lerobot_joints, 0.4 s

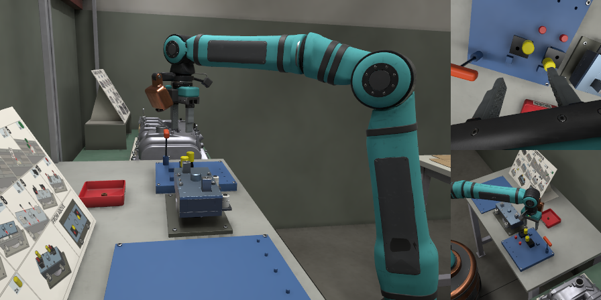R joints 27 7 82 0 91 -74, 657 -300 1056, 0 0 -100, -73 68 0, 62. Camera 450 753 1241, 7 -97 -23, -100 -8 3
{"j1.pos": 26.7, "j2.pos": 6.9, "j3.pos": 81.8, "j4.pos": -0.2, "j5.pos": 91.0, "j6.pos": -73.8, "grip.pos": 57}

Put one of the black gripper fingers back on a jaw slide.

{"j1.pos": 24.0, "j2.pos": 1.1, "j3.pos": 93.2, "j4.pos": 0.1, "j5.pos": 85.3, "j6.pos": -41.6, "grip.pos": 57}
